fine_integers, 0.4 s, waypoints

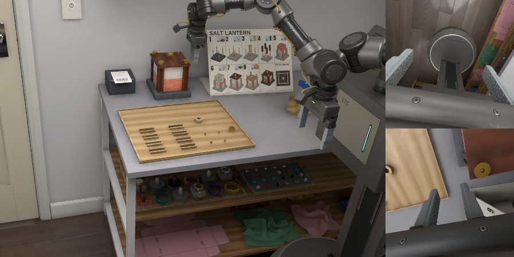R 444 -682 202, 1 -1 -100, -2 -100 1, 34. L 370 112 307, 0 0 -100, 0 -100 0, 110. Base. Camera 1111 1043 982, -32 -79 -52, -94 33 8
44438,-68233,20209,31355,-291,90,3391,37014,11203,30714,31411,14,-24,11000,0,0,0

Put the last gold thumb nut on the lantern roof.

41514,-57636,16192,30570,7218,20,4391,37025,11199,30714,31406,14,-4,11000,5,0,-2
